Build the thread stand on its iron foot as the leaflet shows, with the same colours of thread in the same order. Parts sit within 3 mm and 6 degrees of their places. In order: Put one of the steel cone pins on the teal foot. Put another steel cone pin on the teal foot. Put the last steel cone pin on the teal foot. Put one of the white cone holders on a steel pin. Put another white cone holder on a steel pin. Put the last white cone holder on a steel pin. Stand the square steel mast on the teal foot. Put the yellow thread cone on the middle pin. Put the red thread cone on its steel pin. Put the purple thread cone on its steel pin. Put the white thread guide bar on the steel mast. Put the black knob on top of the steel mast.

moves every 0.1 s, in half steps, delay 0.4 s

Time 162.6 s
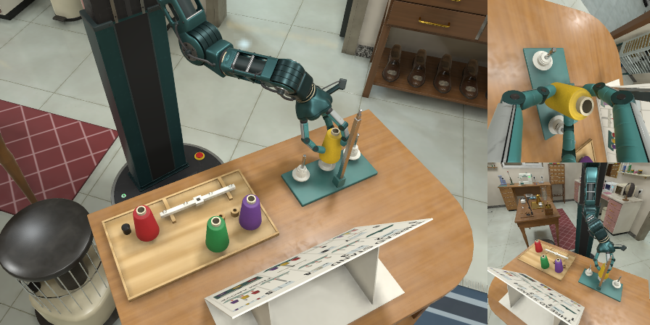C550 R565707438551578464475474407050t500468652i529517652m472516652e480663483

R500508500i495496499m508492497
Rt500507498i495496498m508492496
Ri495496498m508492497
Ri495496498m508492497
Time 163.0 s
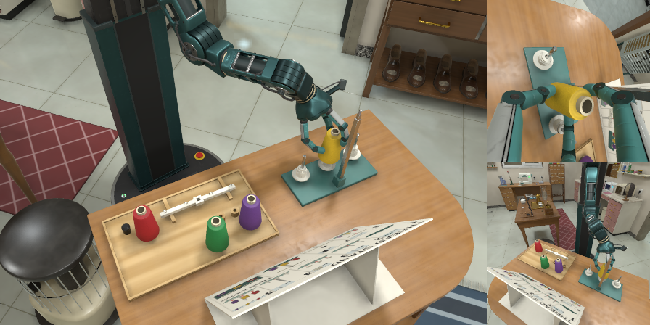C550 R565707438550579464475474407050t500468652i530517652m472516652e480663483

R500502500i495496499m508492497
R500512500i495496499m508491497
R500520500t500505499i496497499m506494498
R498518501t500502500i499499500m502498500
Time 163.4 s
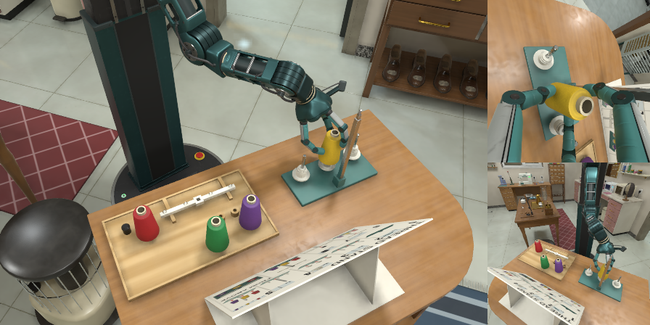C550 R565708438550579464475474407050t500468652i529517652m472516652e480663483

R498510501t500499500i501500500m499500500
R500504500t500499500i501501500m499501500
Rt500498500i502501500m498501500
Rt500498500i502501500m498501500
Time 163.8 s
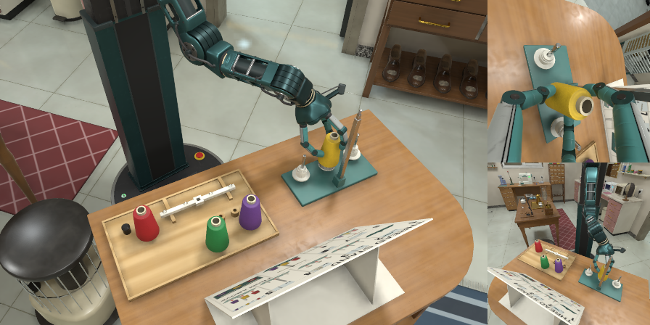C550 R565711438550579465475474407050t500467652i530517652m471517652e480663483

Rt500494500i505503500m494503500
Rt500491500i507504500m493504500
Ri505503500m494504500
hold
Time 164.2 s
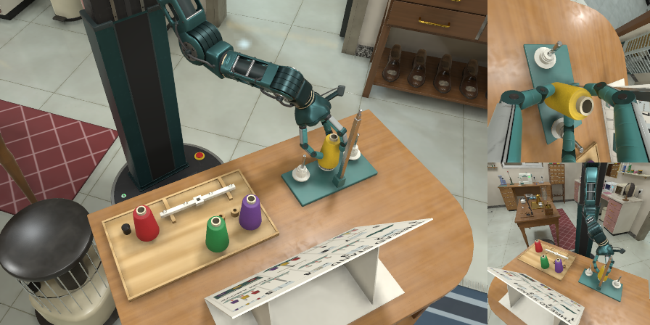C550 R565712438550579464475474407054t500465652i531518652m470518653e480663483

hold
R495478504500502500500t500499500
R489454509500504500500t500497500i503502500m497502500
R481432512500508500500
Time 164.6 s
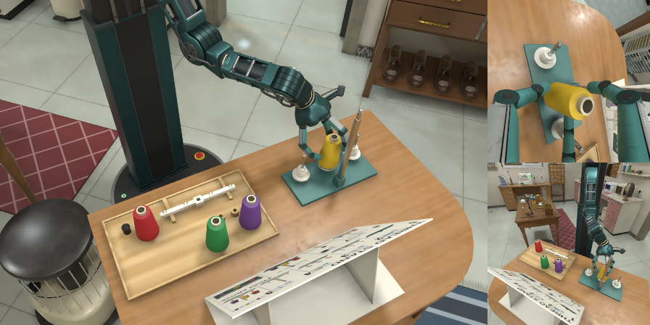C550 R565712438550579464475474407069t500457652i537522652m463521653e480663483

R473418513499514498500t500497500
R457422507499518498500
R441438498499520498500
R419454488502524499500
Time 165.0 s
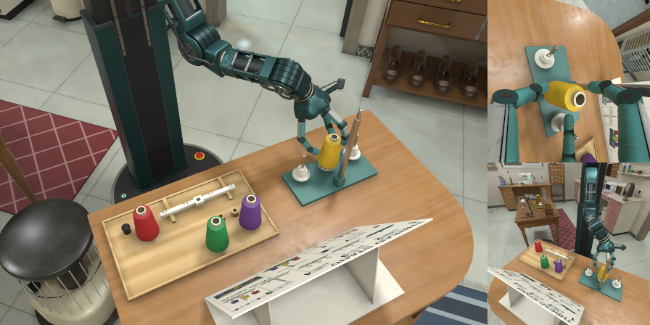C550 R563705439549579463473474407073t500455652i539522652m461522653e479664484

R405466479502528499500
R397478471499530498500
R394486468499532498500
R396494467501532497500
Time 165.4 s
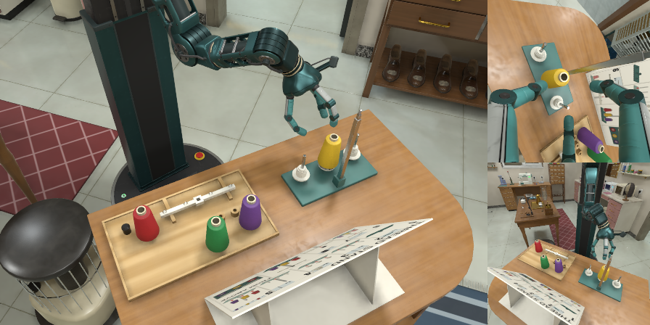C550 R552690440545578457460474412077t500453652i540523652m460523653e474667487

R397498465501532497500
R397500460502534499500
R398502457502534499500
R398506457500534500500
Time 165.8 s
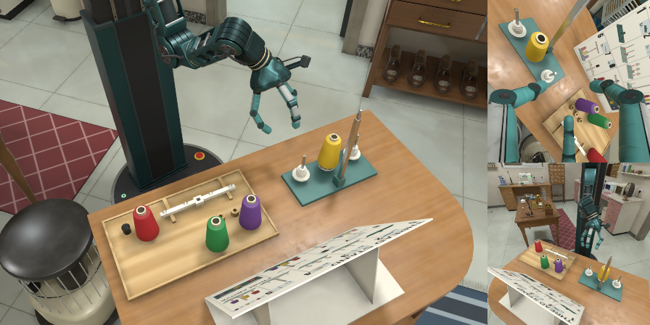C550 R530685434536578448441475423077t500453652i540523652m460523653e463672490

R400506457500532500500
R402506456502530499500
R401508454502530499500
R402510451502528499500
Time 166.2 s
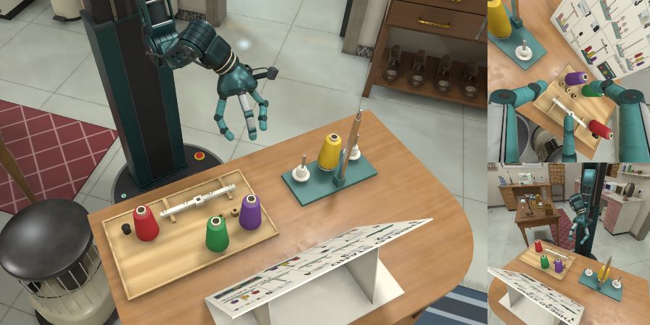C550 R507685425524578442424478439077t500453652i540523652m460523653e454674494

R403512449502524499500
R405514448501520502500
R407518447501518502500
R408524445
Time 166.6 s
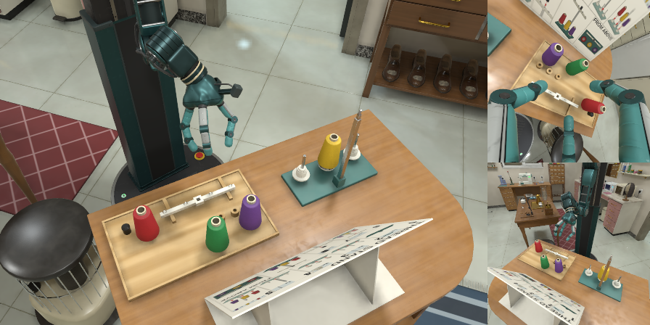C550 R484687415511579439412480458077t500453652i540523652m460523653e449675495

R412530443500504500500
R427540448
R445548456
R468546470
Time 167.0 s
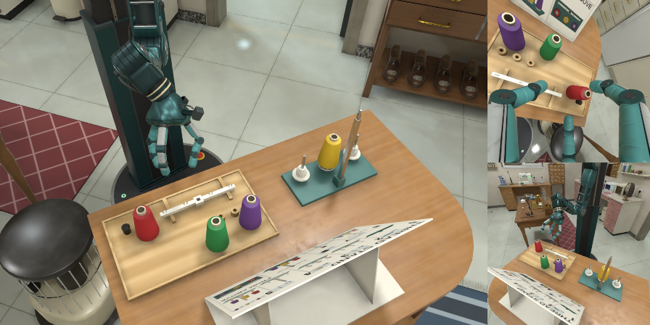C550 R463690403503579439407480470077t500453652i540523652m460523653e445674491

R486536482
R497520493
hold
hold
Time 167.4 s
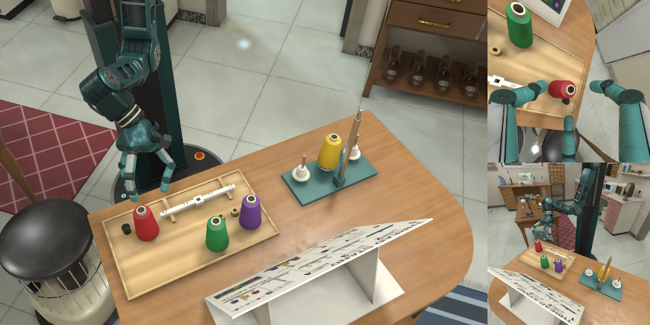C550 R448700392503579439406481471077t500453652i540523652m460523653e440672484

R500500500
R500504500
R500516496
R501532491t500503500i498499500m502499500
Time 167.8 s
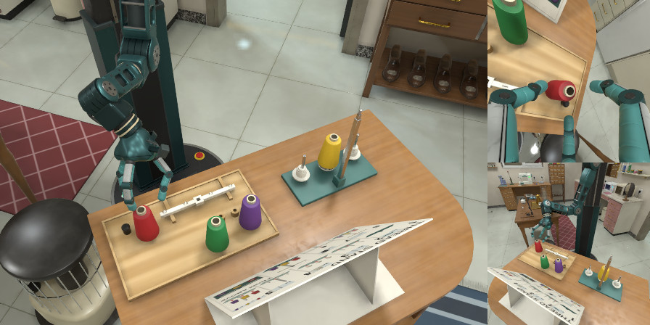C550 R448703391502579439406480471077t500453652i540523652m460523653e439672484

R501542487t500505500i496498500m504497500
R501546487
R500542489t500505500i496498500m504497500
R501536491t500505500i496498500m505497500
R500524494t500505500i496498500
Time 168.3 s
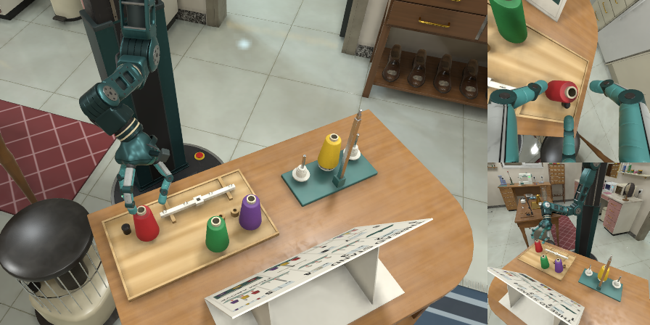C550 R448707390502579439406480471077t500453652i540523652m460523653e439672483

R500514496t500505500i496498500m505497500
Rt500505500i496498500m505497500
Rt500505500i496498500m505497500
R500500500t500505500i496498500m505497500
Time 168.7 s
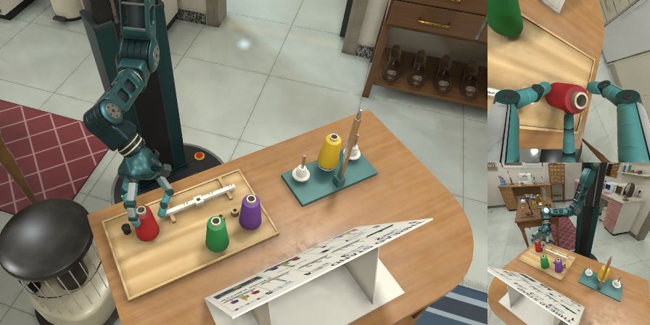C550 R448716387502579439406480471065t500459652i536521652m465520653e439672482

Rt500505500i496498500m501500499
Rt500501500i499500500m502499499
Rt500503499i495497499m507496498
R500498500t500506498i491495497m512493497
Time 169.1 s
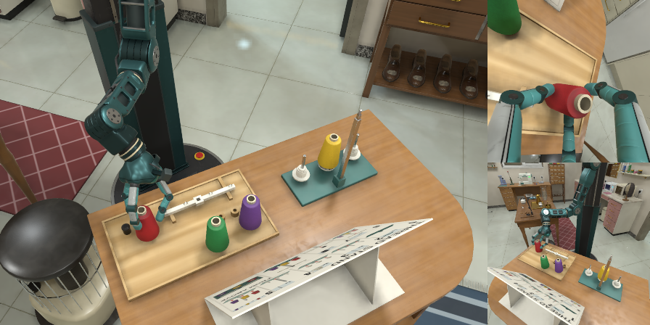C550 R448718386502579439406480471054t500466652i532518652m470517653e439672482

R501478502t500507498m511494497
R503454503t500508498i491495498
R516432507
R532418515
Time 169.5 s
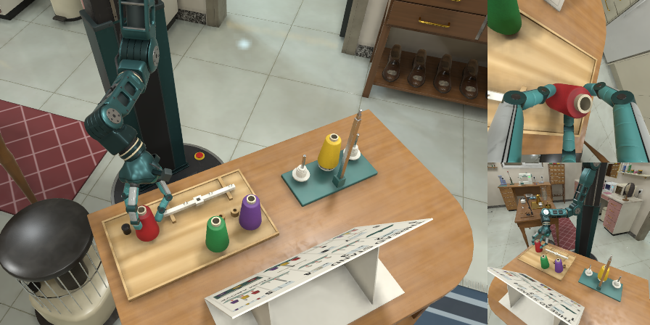C550 R448718387502579439406480471051t500467653i531518652m470517652e439672482

R551418524500496500500
R566426534500494500500
R577438540500492500500
R584446541500490500500
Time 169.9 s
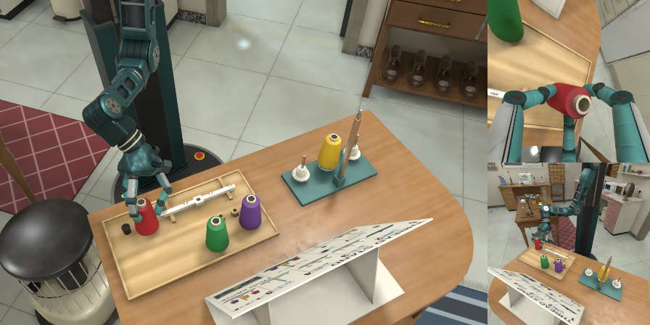C550 R448712387502579439406480471049t500468652i529517652m472516653e440672482

R588454542502488499500
R591460543502486499500
R594466544500486500500
R594470546500486500500
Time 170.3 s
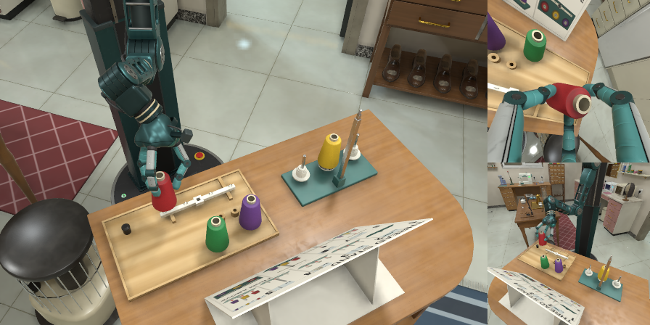C550 R463693394504579439408480468049t500468652i529517652m472516653e444672483

R594474546502486499500
R595476543502486499500
R595478543502484499500
R596482545502484499500
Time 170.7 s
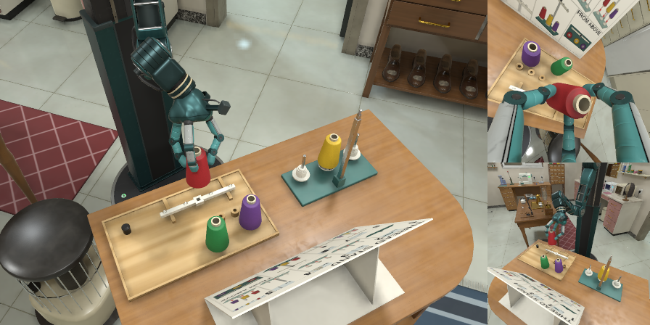C550 R483684404510580440411480459049t500468652i529517652m472516653e450672484

R598484544500484500500
R598486544500484500500
R598488544502484499500
R598490544502484499500
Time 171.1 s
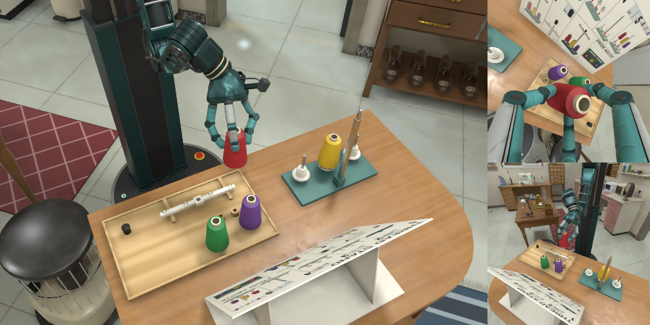C550 R504679414516580442416480449049t500468652i529517652m472516653e458671483

R598492544502486499500
R600494543502486499500
R599498541502484499500
R597502542500484500500m509493497
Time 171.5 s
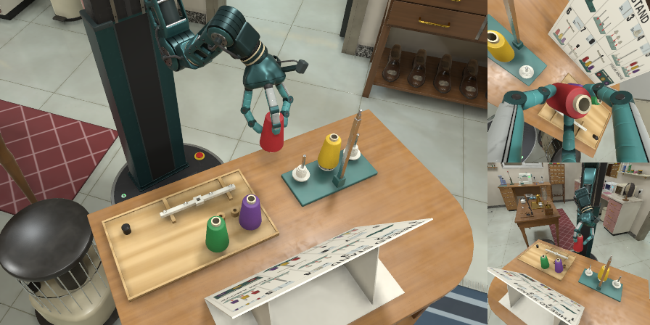C550 R523676422521581444422480441049t500468652i529517652m472516653e467668483

R599506541499486498500m509493497
R599510541501488497500m509493497
R597518540502488499500m509493496
R593526537502488499500i492496497m509493496
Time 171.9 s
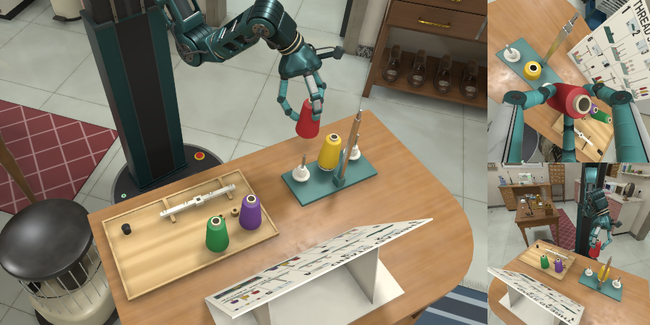C550 R548675433527581449430480432049t500468652i529517652m472516653e479664483

R578538531499490498500m509493496
R557546522499492498500m509493497
R533544512m509493497
R515536505501496497500m509493497
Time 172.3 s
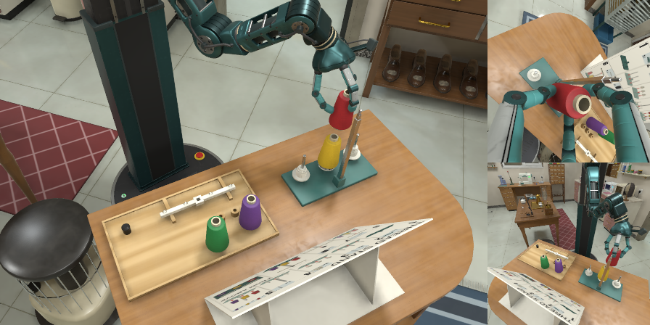C550 R570678443532582452437480425049t500468652i529517652m472516653e490658485

R502522499m509493497
Rm509493497
Rm509493497
Rm509492497
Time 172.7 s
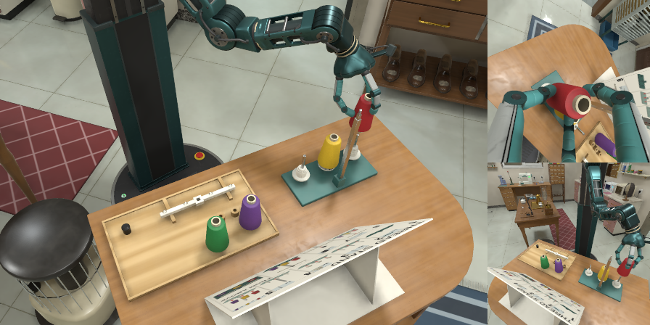C550 R584687448534582454441480422048t500468652i529517652m472516652e496655487

R500502500m509492497
R499518498502500499500m509492497
R497538499504500498500m509492497
R497556499t500508497i493496498m509492497
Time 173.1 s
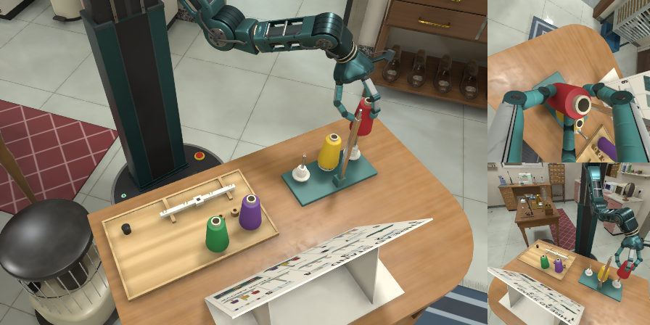C550 R584689448535582454441481421048t500468652i529517652m472516653e495655487

R499564498m509492497
R500554500m509492496
R499540503m509492496
R499526503m509492496
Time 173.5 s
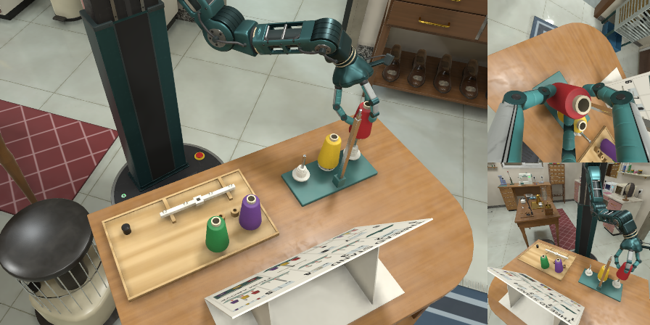C550 R584694448536582456441483421048t500468652i529517652m472516653e494656487

R498516501m509492497
Rm509492497
R500502500m509492497
Rm509492496
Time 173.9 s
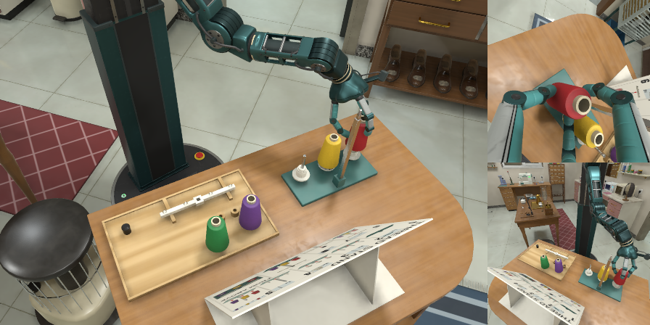C550 R584706448536582456441483421048t500468652i529517652m472516653e493657488

R500498500m509492496
R500500500m509492496
R500510500m509492496
R500520500t500506499i495497499m507494498
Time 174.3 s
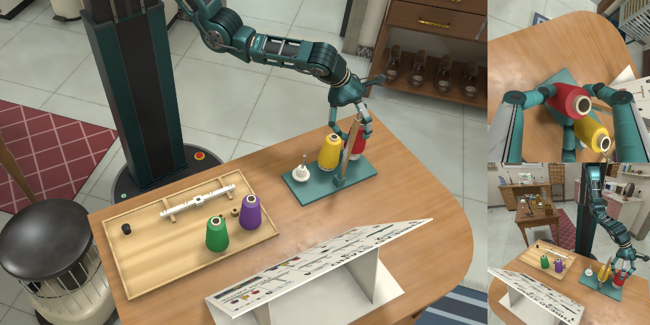C550 R584708448536582456441483421048t500469652i529517652m472516653e493657488

R498518501t500502500i498499500m502498500
R500510500t500499500i501500500m499500500
Rm499501500
Rt500498500i502501500m498501500
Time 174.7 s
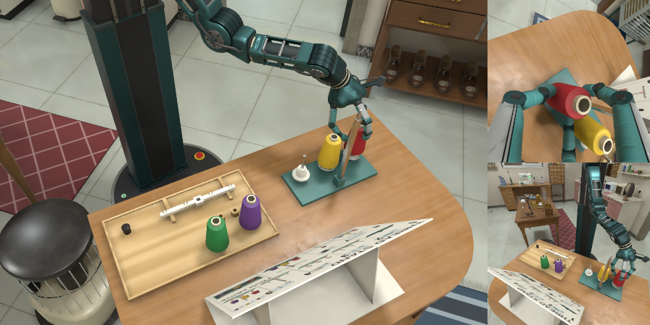C550 R584710448536582456441483421048t500468652i529517652m472516653e493657488

Rt500498500i502501500
Rt500494500i505503500m495503500
Rt500490500i508505500m492505499
Ri506504500
hold
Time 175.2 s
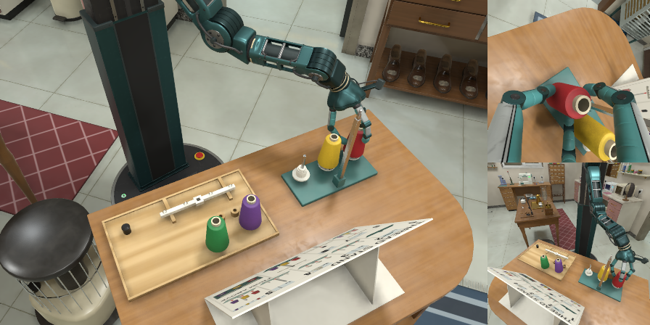C550 R584712448536582456441483421053t500466653i531518652m470517653e493657488

Rm498501500
R498492501
R493474505
R489450511499500498500t500497500i503502500m498501500
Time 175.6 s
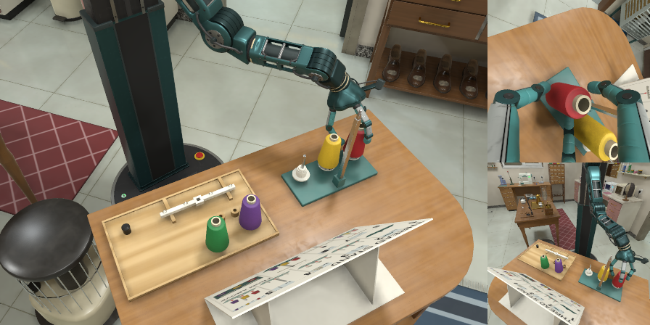C550 R584712448536582456441483421070t500457653i537522652m463522652e493657488

R485424517m498501500
R477412514497502499500t500497500
R464416506495502498500
R448428495495502498500
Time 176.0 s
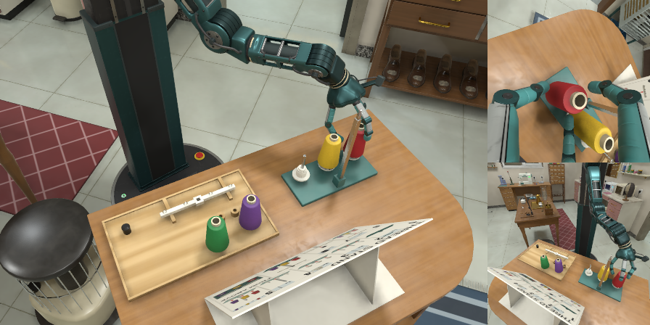C550 R583708449536582456441483421072t500456653i538522652m461522652e493657488

R431442481495502498500
R418456469492502497500
R410472459492502497500
R405484453493502499500
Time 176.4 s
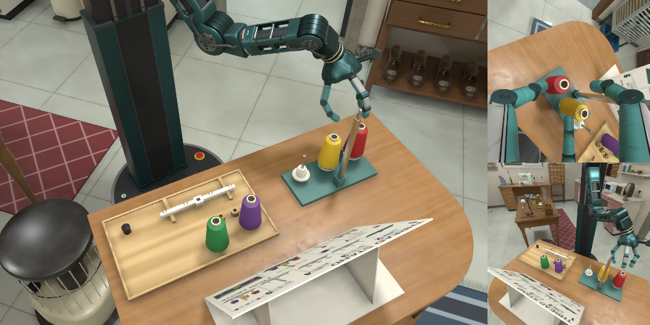C550 R577690451538580453441482421077t500453653i541523652m460523652e489661490

R406492446494502500500
R409502442494504502500
R410510440496504502500
R413514436496502502500
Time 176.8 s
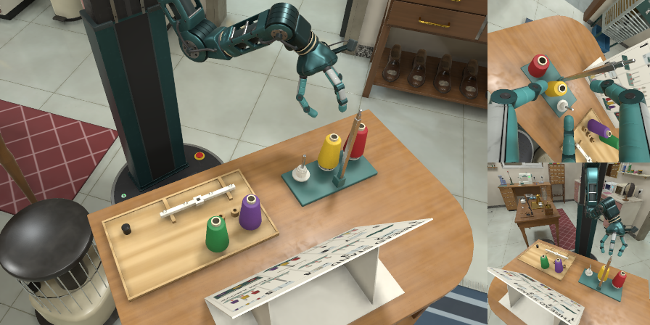C550 R559681444540576449439480423077t500453653i541524652m460523652e479666490

R416516433497502503500
R419522434498504505500
R423528432498504505500
R428534430500502506500
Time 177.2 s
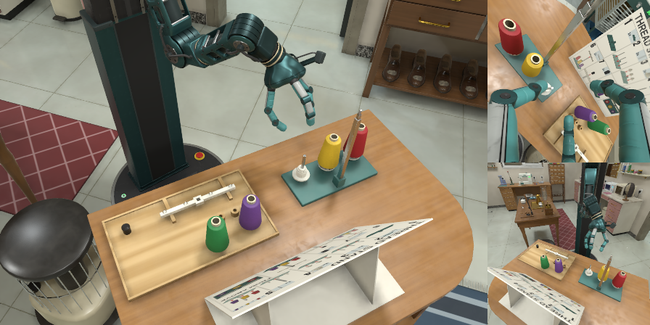C550 R539681431539575446438477425077t500453653i541524652m460523652e468670488

R434540428500502506500
R443546430500502506500
R454556437
R471554449501502502500
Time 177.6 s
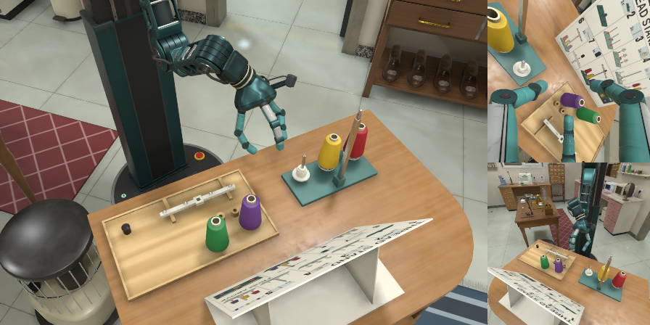C550 R521687416535575444438474426077t500453653i541524652m460523652e460671485

R488546470
R498532486
R502514495
hold
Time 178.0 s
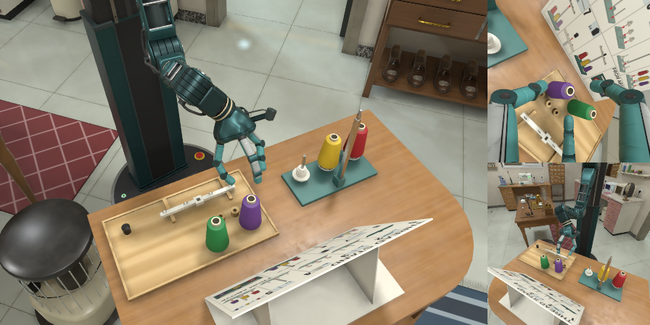C550 R509698401533576445438473426077t500453653i541524652m460523652e457670479

R500500500
hold
R499506498
R502520495
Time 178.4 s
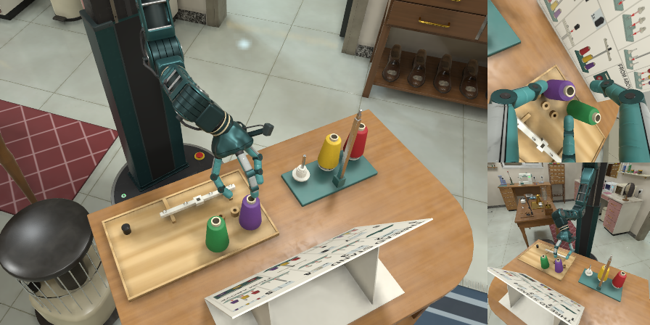C550 R509703398532577444438473427077t500453653i541524652m460523652e456669478

R505534491t500505500i496498500m504498500
R508544488
R508546488t500505500i496498500m504498500
R506542489t500505500i496498500m504498500
R505534491t500505500i496498500m504498500
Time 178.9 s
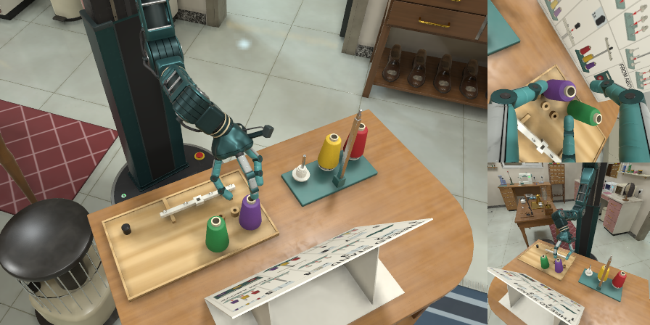C550 R509706398532577444438473427077t500453653i541524652m460523652e456669477

R502522495t500505500i496498500m504497500
R501510497t500505500i496498500m504497500
Rt500505500i496498500m504497500
Rt500505500i496498500m504497500
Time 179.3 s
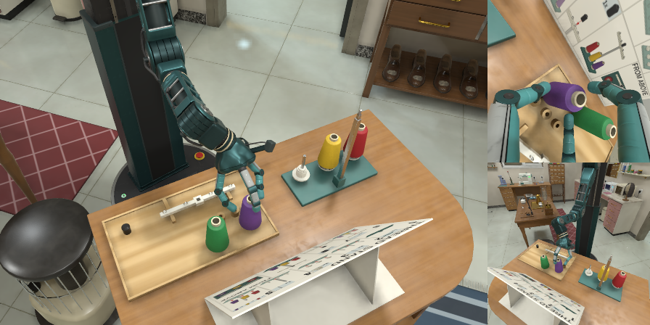C550 R510715395532577444438473427067t500459653i537521652m464521652e457668476

Rt500505500i496498500m504497500
Rt500501500i499500500m504497500
Rt500502499i498499499m502499499
Rt500506498i493496498m506496498
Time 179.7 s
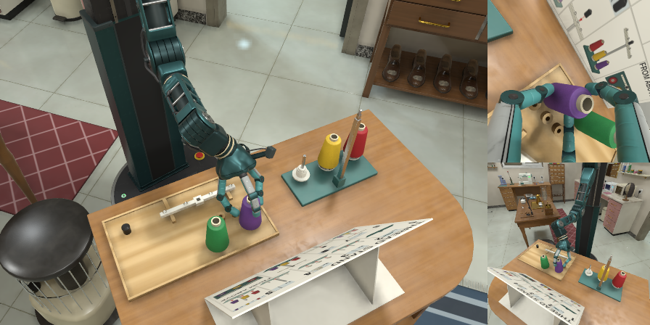C550 R511718394532577444438473427056t500465653i532519652m469518652e457668475

R500494500t500509497i490494497m509495497
R503474501m509495497
R505450502500496500500
R516426508501492502500i493496498m509495497
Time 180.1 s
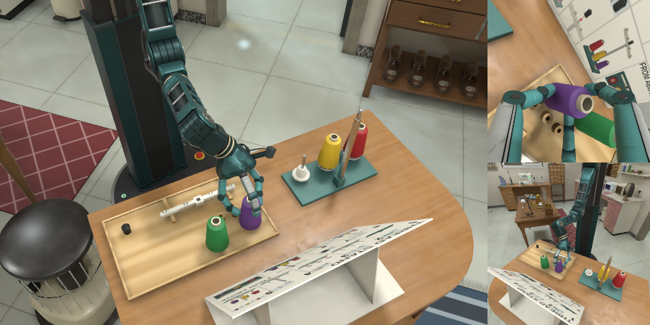C550 R511718394532577444438473427052t500467653i531518652m471517653e457668475

R530414516501490502500
R545414525501488502500
R555422534502488499500
R561432544502486499500
